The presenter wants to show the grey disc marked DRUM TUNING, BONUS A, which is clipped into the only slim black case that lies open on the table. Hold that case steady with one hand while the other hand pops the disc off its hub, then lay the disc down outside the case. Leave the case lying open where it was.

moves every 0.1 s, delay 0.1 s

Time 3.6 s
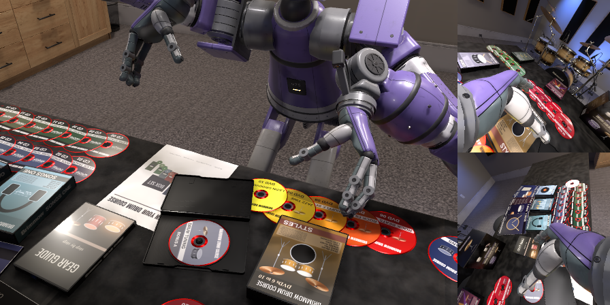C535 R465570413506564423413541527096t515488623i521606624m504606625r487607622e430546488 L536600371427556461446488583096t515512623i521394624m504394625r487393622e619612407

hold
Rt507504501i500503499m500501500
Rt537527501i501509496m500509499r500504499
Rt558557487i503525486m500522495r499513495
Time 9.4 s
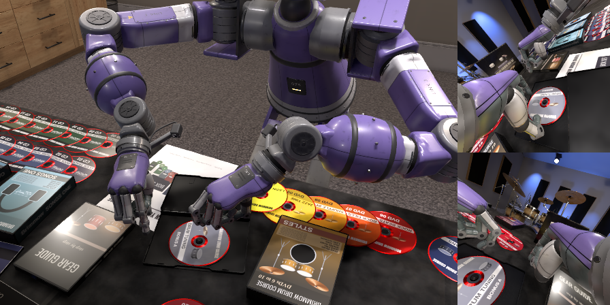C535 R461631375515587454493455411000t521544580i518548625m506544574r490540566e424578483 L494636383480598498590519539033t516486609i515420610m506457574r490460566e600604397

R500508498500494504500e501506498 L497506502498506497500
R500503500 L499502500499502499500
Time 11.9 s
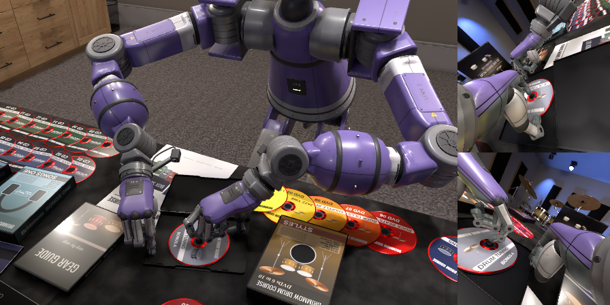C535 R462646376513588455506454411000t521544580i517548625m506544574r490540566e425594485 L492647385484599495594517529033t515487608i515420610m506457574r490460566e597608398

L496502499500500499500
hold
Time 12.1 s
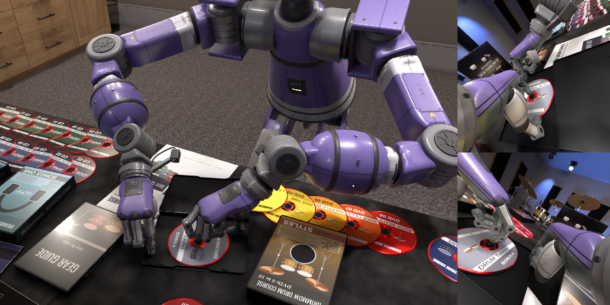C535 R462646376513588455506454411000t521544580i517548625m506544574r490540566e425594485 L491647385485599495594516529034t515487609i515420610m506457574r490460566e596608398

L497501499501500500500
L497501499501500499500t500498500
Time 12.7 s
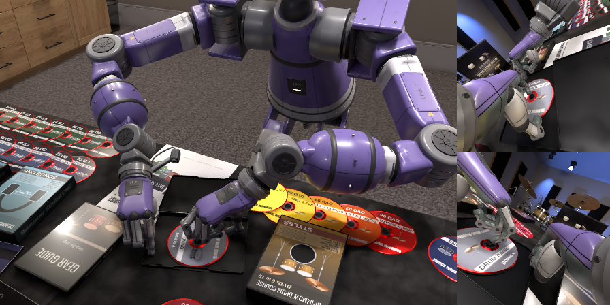C535 R462646376513588455505454411000t521544580i517549625m506544574r490540566e425594485 L491647385487599496595513529034t516488609i515420610m506457574r490460566e595607397

Lt499497499
L498500499501500499500t499496499
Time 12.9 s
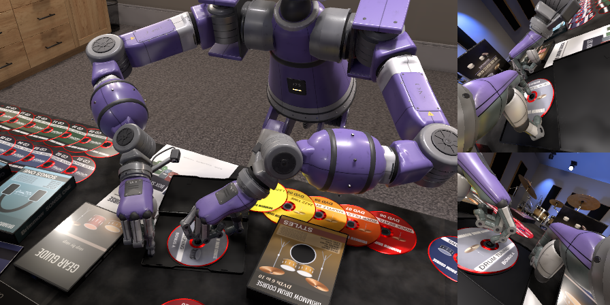C535 R462646376513588455505454411000t521544580i517549625m506544574r490540566e425594485 L491647385488599496595512529034t516488610i515420610m506457574r490460566e594607397

Ri500498499 L498499499501500498500
L498498499501500498500
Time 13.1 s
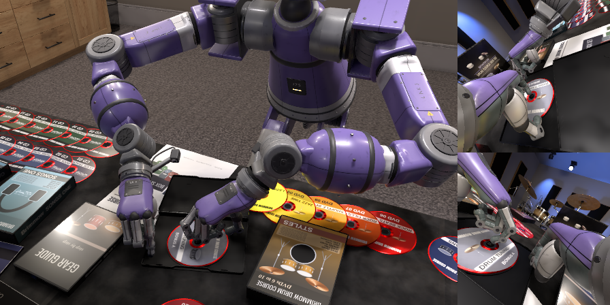C535 R462646376513588455505454411000t521544580i517549625m506544574r490540566e425594485 L491647385489599497595511529034t516487610i515420610m506457574r490460566e594607397

L497498499501500497500t499496498
Ri499500500 L497498499501501496500
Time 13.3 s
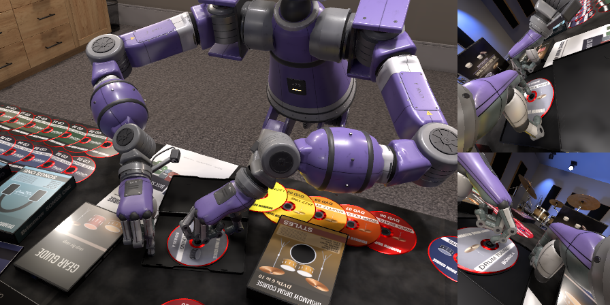C535 R462646376513588455505454411000t521544580i517548624m506544574r490540566e425594485 L491647385491600497595510529034t516487610i515420610m506457574r490460566e593606397

L497497500501501496500t499495497
L496498500501500496500
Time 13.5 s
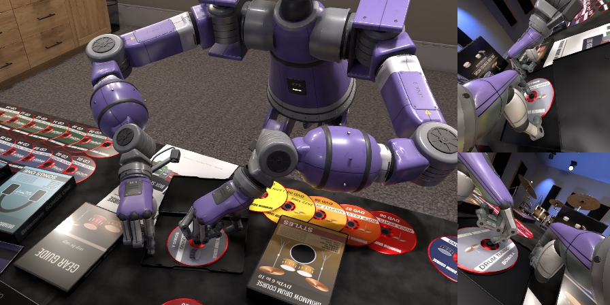C535 R462646376513588455505454411000t521544580i517548624m506544574r490540566e425594485 L491647385494600498595507529034t516487610i515420609m506457574r490460566e592605396

Ri500499499 L497499499501500496500t500501500
Ri500498499 L497499499
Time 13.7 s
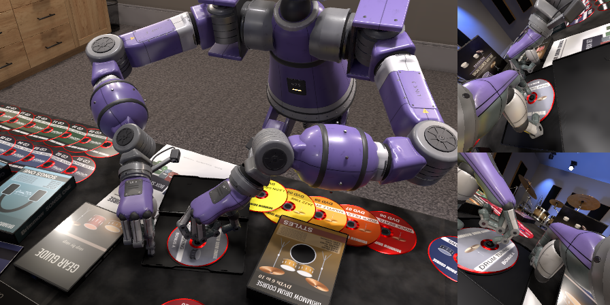C535 R462646376513588455505454411000t521544580i517549625m506544574r490540566e425594485 L490646385496600499596504529030t515483607i515420610m506457574r490460566e590605396

L496499499500500499500
Ri499500500 L496500499t501502501
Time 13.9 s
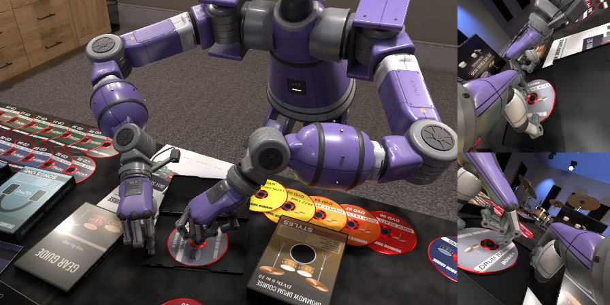C535 R462646376513588455505454411000t521544580i517548624m506544574r490540566e425594485 L490646385498600500596502529031t515485608i515420610m506457574r490460566e588604395

Ri500501500 L496500499
L496500499
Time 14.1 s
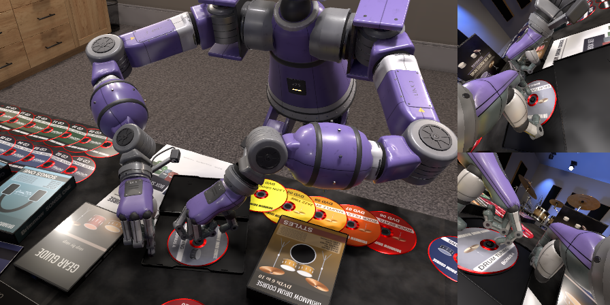C535 R462646376513588455505454411000t521544580i517547624m506544574r490540566e425594485 L489646385499600499596502529032t515485608i515420610m506457574r490460566e587604395

L497500499
Ri500500499 L498501499
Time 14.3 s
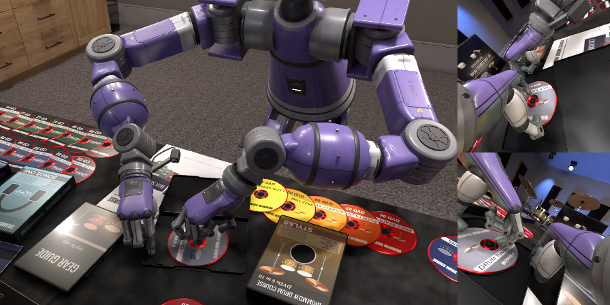C535 R462646376513588455505454411000t521544580i517548624m506544574r490540566e425594485 L488646384499600499596502529033t516486609i515420610m506457574r490460566e586604395

hold
hold
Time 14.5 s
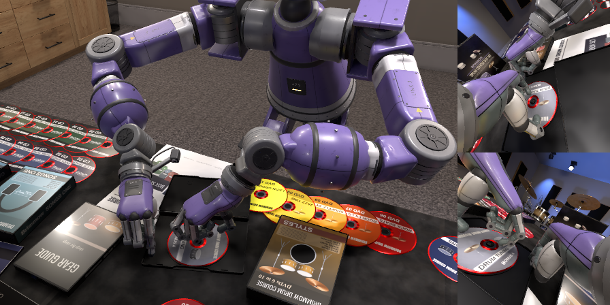C535 R462646376513588455505454411000t521544580i517548624m506544574r490540566e425594485 L487646384499600499596502529033t516486609i515420610m506457574r490460566e586604395

hold
R501506501 L506500501500500501500
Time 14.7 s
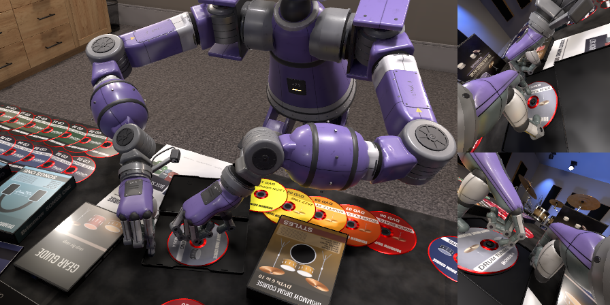C535 R462646376513588455505454411000t521544580i517547624m506544574r490540566e425594485 L487646384499600499596502529033t516486609i515420610m506457574r490460566e586604395

L512500501499500503500
L514501502499500505500
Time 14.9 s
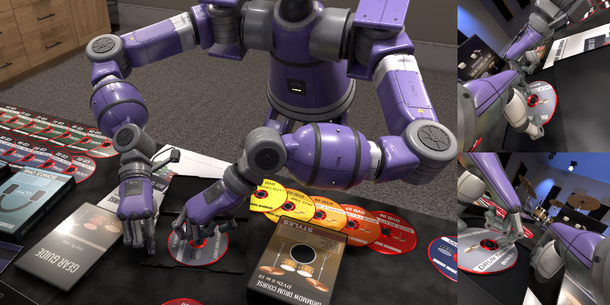C535 R462646376513588455505454411000t521544580i517547624m506544574r490540566e425594485 L489646385497600499596503529033t516486609i515420610m506457574r490460566e587604395

Ri500501500 L511502503498500507500e522504504
Ri499502500 L506504501497500509500e520506505
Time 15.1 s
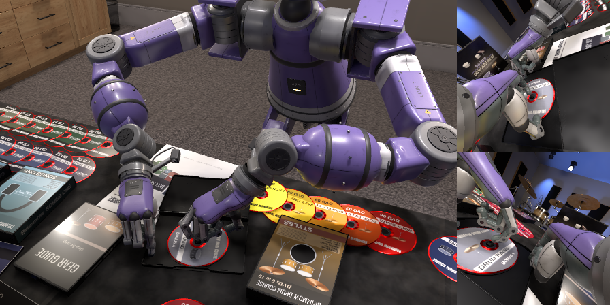C535 R462646376513588455505454411000t521544580i517547624m506544574r490540566e425594485 L492646385493600498595507529033t516486609i515420610m506457574r490460566e592605396

L502506500498500508500
Ri499503500 L500504500499500505500
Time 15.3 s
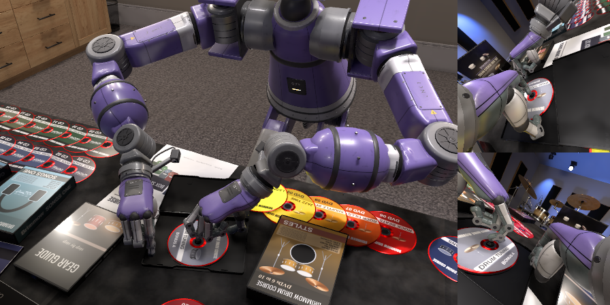C535 R462646376513588455505454411000t521544580i517548624m506544574r490540566e425594485 L492647385486599495595514529033t516486609i515420610m506457574r490460566e596606397

Ri499503500
R500506500i499504500
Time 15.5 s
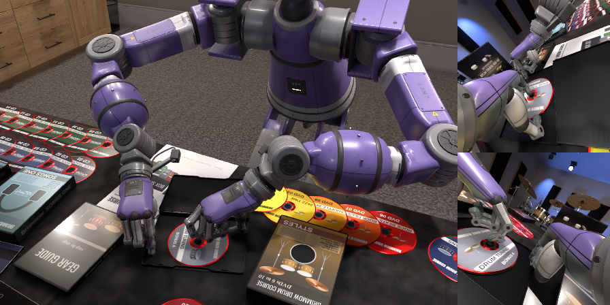C535 R462646376513588455505454411000t521544580i517548624m506544574r490540566e425594485 L492647385483598495594517529033t515486608i515420610m506457574r490460566e598608398

hold
Ri499504501
Ri499505501 L498502499t500500501
L496502498
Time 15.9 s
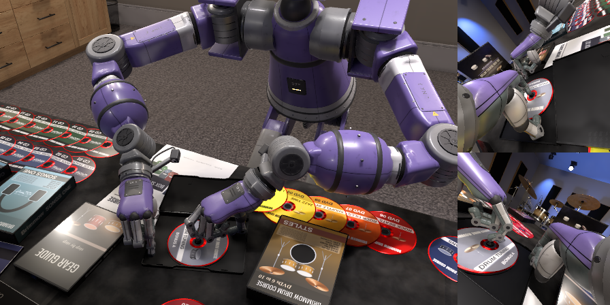C535 R462646376513588455506454411000t521544580i517548625m506544574r490540566e425594485 L492647385483598495594517529033t515486608i515420610m506457574r490460566e598608398

Ri499505501 L494502498
Ri499505501 L494502498
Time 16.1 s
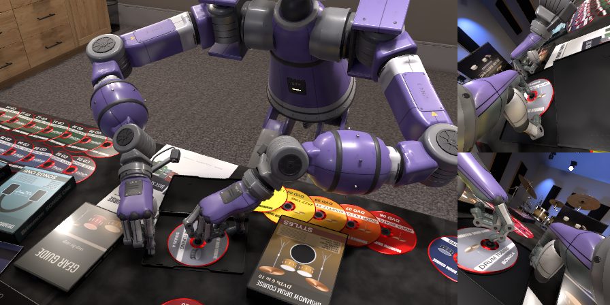C535 R462646376513588455506454411000t521544580i517549625m506544574r490540566e425594485 L491647385484598495594517529033t515486609i515420610m506457574r490460566e597608398

R501506500i499505501 L495502498500500499500
L497502498501500498500
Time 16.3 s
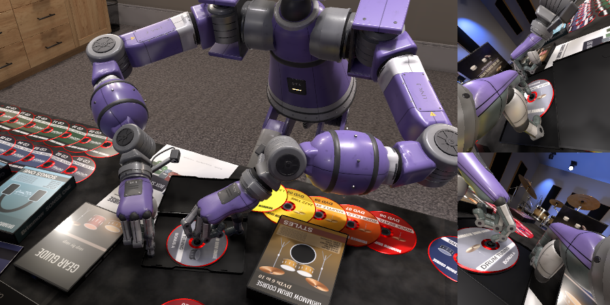C535 R462646376513588455505454411000t521544580i517551625m506544574r490540566e425594485 L491647385484599495594517529034t515487609i515420610m506457574r490460566e596608398

L497502499
Lt500498500
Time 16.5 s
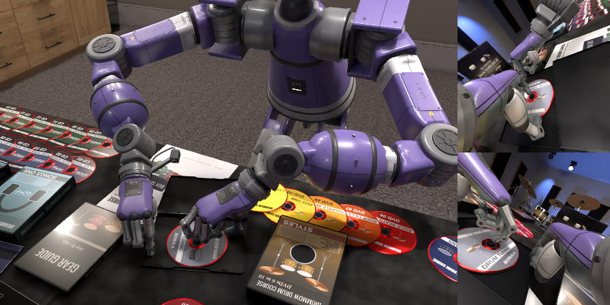C535 R462646376513588455505454411000t521544580i517551625m506544574r490540566e425594485 L491647385486599496595515529034t516487609i515420610m506457574r490460566e595607397

Ri499503500 L498502499500500500500
hold
Lt499497500
hold
Ri499502500 Lt499497499
hold
L498501499t499496499
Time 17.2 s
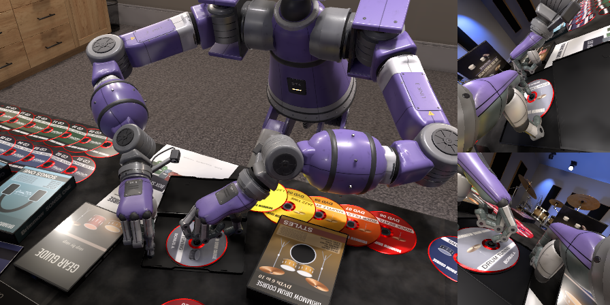C535 R462646376513588455505454411000t521544580i517551625m506544574r490540566e425594485 L490647385486599496595515529034t515487609i515420610m506457574r490460566e595607397

L497500499
L497499499500500501500
Ri500501500
L497498499
hold
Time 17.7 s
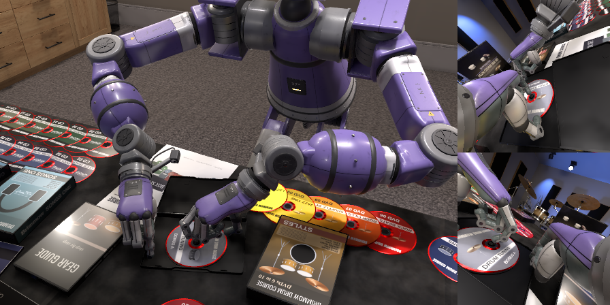C535 R462646376513588455505454411000t521544580i517551625m506544574r490540566e425594485 L490647385486599496595515529034t515487609i515420610m506457574r490460566e595607397

L497497499499500501500t500495498
hold
Ri500500499
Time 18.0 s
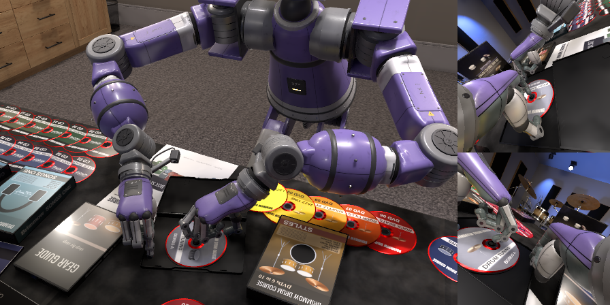C535 R462646376513588455505454411000t521544580i517551626m506544574r490540566e425594485 L490647385485599495594515529034t515487609i515420610m506457574r490460566e595607397

hold
hold
R502507501e501507501 Lt500495498
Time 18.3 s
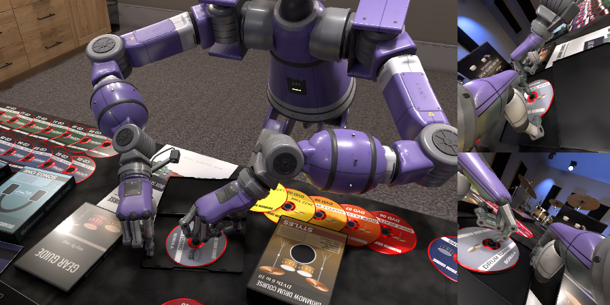C535 R462646376513588455505454411000t521544580i517551625m506544574r490540566e425594485 L490647385485599495594516529033t516487609i515420610m506457574r490460566e595607397

R502508501e502510501
R502509501e502509501
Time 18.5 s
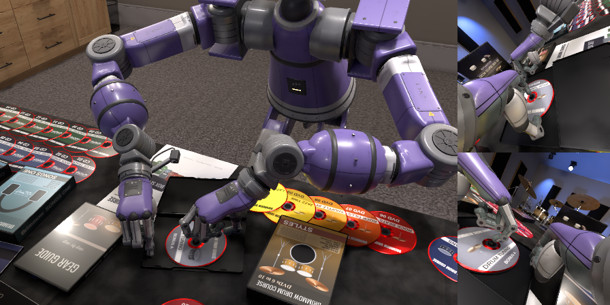C535 R462646376513588455505454411000t521544580i517551625m506544574r490540566e425595485 L490647385485599495594516529033t516487609i515420610m506457574r490460566e595607397

R502510501 L497497499
Ri500499499
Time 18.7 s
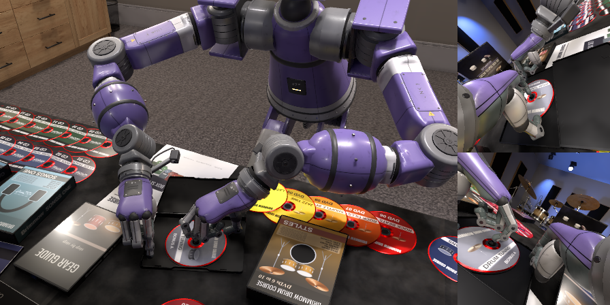C535 R462646376513588455505454412000t521544580i517551625m506544574r490540566e426596486 L490647385485599495594516529033t516487609i515420610m506457574r490460566e595607397

Ri500499499 L497497499501500500500t499495498
Ri500499499
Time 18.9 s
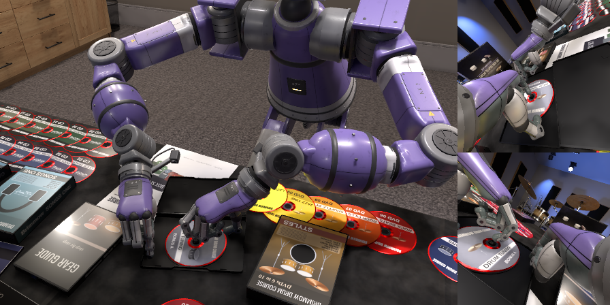C535 R462646376513588454505453412000t521544580i517551625m506544574r490540566e426596486 L490646385485599495594516529033t516487609i515420610m506457574r490460566e595607397

Ri500499499 L497497499
hold
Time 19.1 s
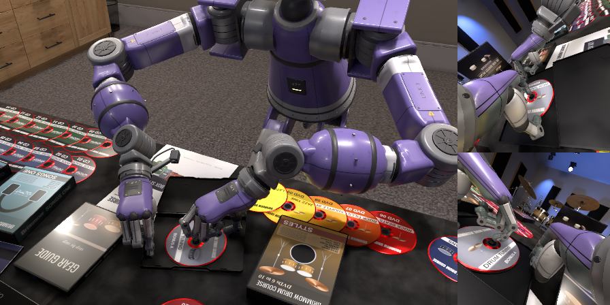C535 R462646376513588454505453412000t521544580i517551625m506544574r490540566e426596486 L490646385485599496594515529033t515486609i515420610m506457574r490460566e595607397

hold
hold
Ri500498499 L497499499500500498500
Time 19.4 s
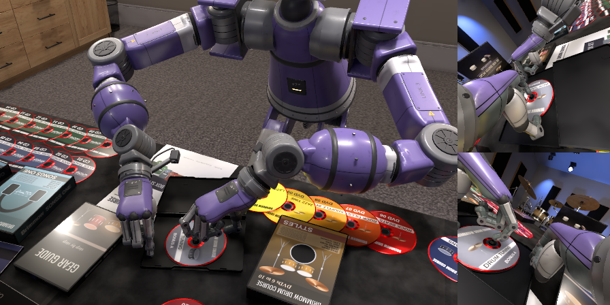C535 R462646376513588454505453412000t521544580i517551625m506544574r490540566e426596486 L490646385485599496594515529033t515486609i515420610m506457574r490460566e595607397

L497500499501500496500
L497501499501500495500t500495498
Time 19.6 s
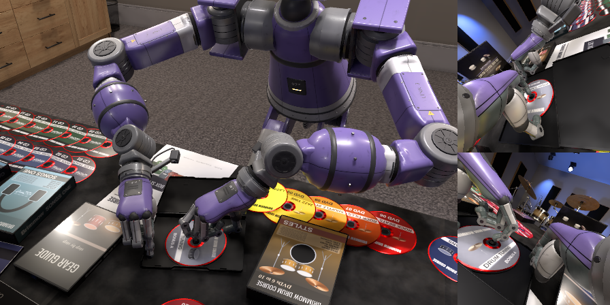C535 R462646376513588454505453412000t521544580i517551625m506544574r490540566e426596486 L490646385487599496595513529033t515486609i515420610m506457574r490460566e594607397

Ri500498499 L497501498501500496500
Ri500498499 L498501498501500496500
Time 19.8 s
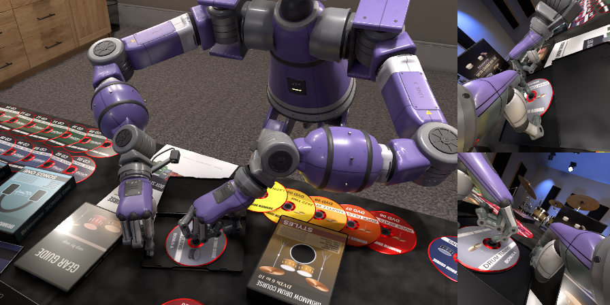C535 R462646376513588454505453412000t521544580i517551625m506544574r490540566e426596486 L490647385490599497595510529032t515486608i515420610m506457574r490460566e593606397

Ri500498499 L498501499502500497500
Ri500498499 L498501499502500497500t501496499
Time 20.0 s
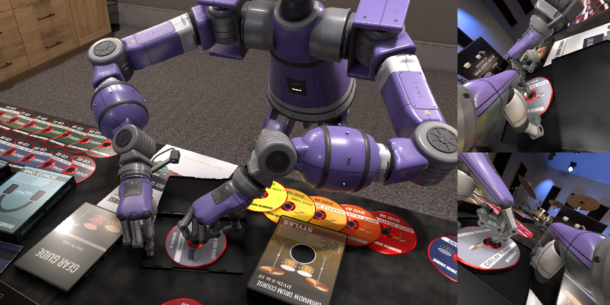C535 R462646376513588454505453412000t521544580i517551625m506544574r490540566e426596486 L490647385493600497595507529032t515485608i515420610m506457574r490460566e592606396

L498502499501500497500
L498502499501501497500t501497499
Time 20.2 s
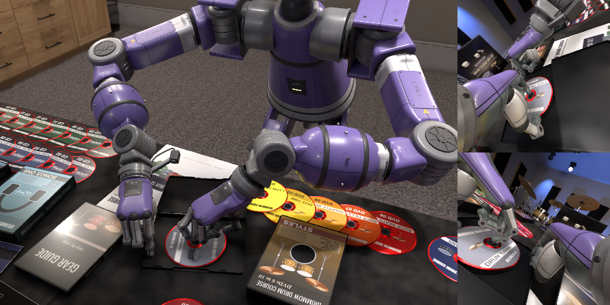C535 R462646376513588454505453412000t521544580i517551625m506544574r490540566e426596486 L490647385495600499595505530032t516485608i515420609m506457574r490460566e591605396

L498502499501501497500
Ri500497499 L498502499501500497500
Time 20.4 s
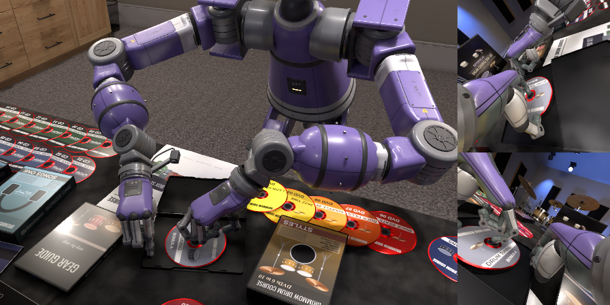C535 R462646376513588454505453412000t521544580i517551625m506544574r490540566e426596486 L490647385496600499596504529032t516485608i515420609m506457574r490460566e590605396

hold
hold
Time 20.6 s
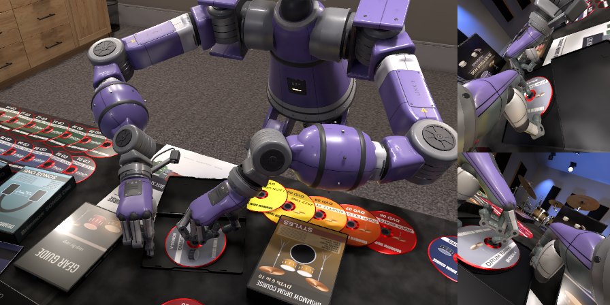C535 R462646376513588454505453412000t521544580i517551625m506544574r490540566e426596486 L490647385498600499596502529031t516485608i515421609m506457574r490460566e589604396

Lt500499500
Lt500500501
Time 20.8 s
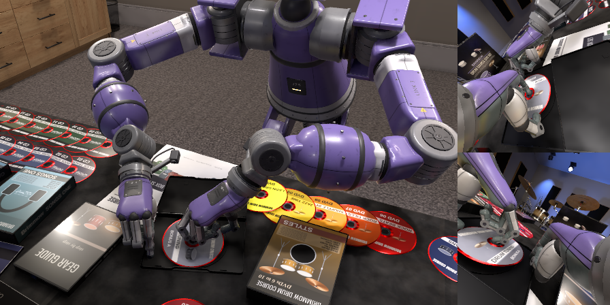C535 R462646376513588454505453412000t521544580i517551625m506544574r490540566e426596486 L490647385498600499596502529029t516483607i516421609m506457574r490460566e589604396

R502509501 L500501500500500500500t500501501i500498501
R502508501 L499499499
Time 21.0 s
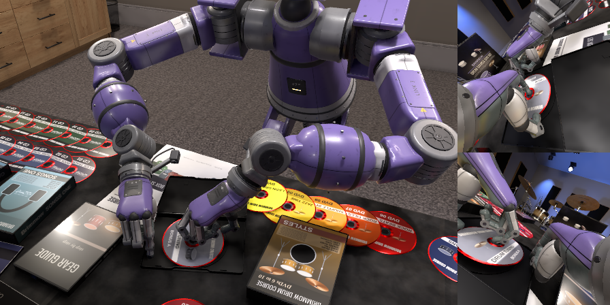C535 R462646376513588454505453412000t521544580i517551625m506544574r490540566e426596486 L490647385498600499596502529029t516483608i516421609m506457574r490460566e589604396

R502507501e502506500 L498498498t500502501
R502506501i501497498e502507501 L497498498t500502501
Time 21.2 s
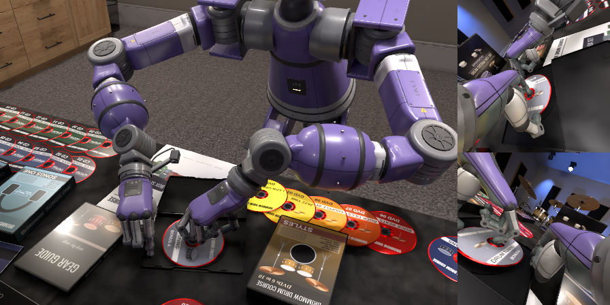C535 R462646376513588455505454412000t521544580i517551625m506544574r490540566e426596486 L490646384498600499596502529031t516484608i516420610m506457574r490460566e589604396

L497499499t499502501
L497500499500500499500t499501500i500501500
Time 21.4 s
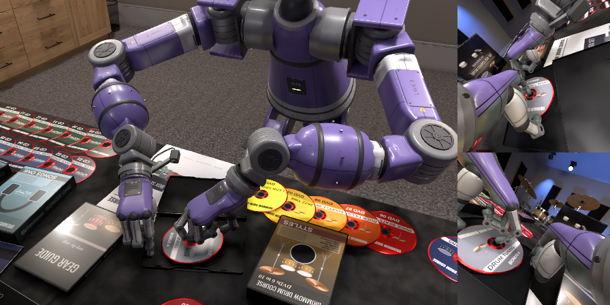C535 R462646376513588455505454411000t521544580i517550625m506544574r490540566e426597486 L489646384498600499596502529032t516485609i516420610m506457574r490460566e588604395

Ri500498499 L496500499
L496500499
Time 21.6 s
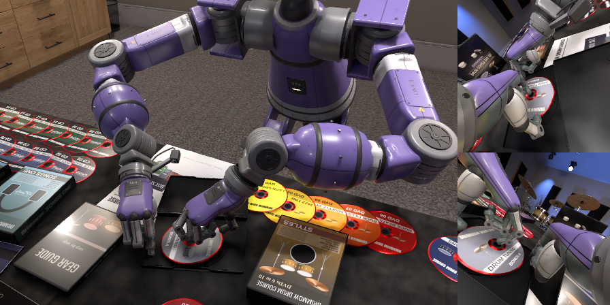C535 R462646376513588455505454411000t521544580i517549625m506544574r490540566e426598486 L489646384498600499596502529033t516486609i516420610m506457574r490460566e587603395

Ri500499499 L496500499
Ri500499499 L496500499
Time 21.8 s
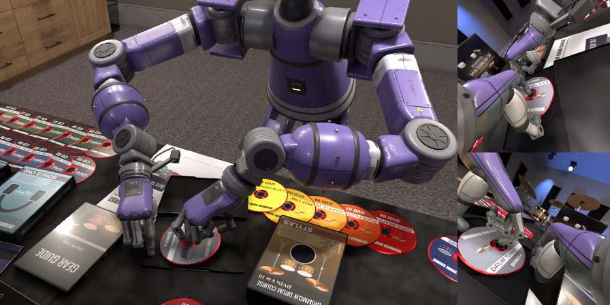C535 R462646376513588455505454411000t521544580i517549625m506544574r490540566e426598486 L488646384499600499596501529032t515486609i516420610m506457574r490460566e586603395

Ri500499499 L496500499
Ri500499499 L497501499
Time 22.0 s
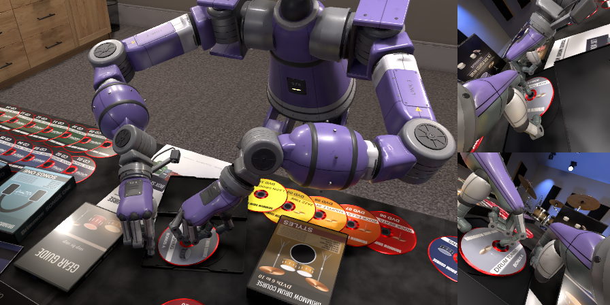C535 R462646376513588455505454411000t521544580i517549625m506544574r490540566e426598486 L487646384499600499596501529032t515486609i516420610m506457574r490460566e585603395

Ri500500499 L498501499
hold
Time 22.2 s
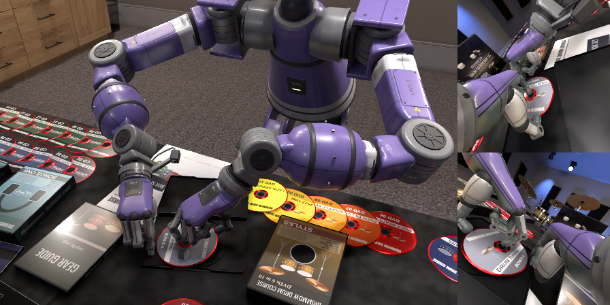C535 R462646376513588455505454411000t521544580i517549625m506544574r490540566e426598486 L486646384499600499596501529032t515486609i516420610m506457574r490460566e585603395

hold
hold
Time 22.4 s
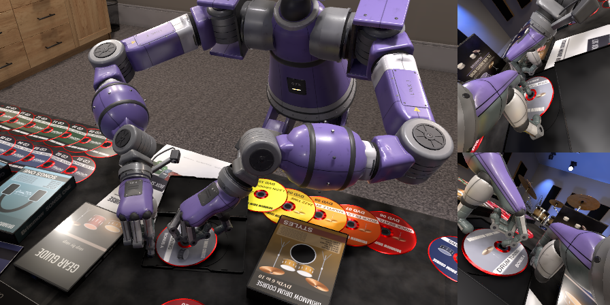C535 R462646376513588455505454411000t521544580i517550625m506544574r490540566e426598486 L486646384499600499596501529032t515486609i516420610m506457574r490460566e585603395

Ri500501500
hold
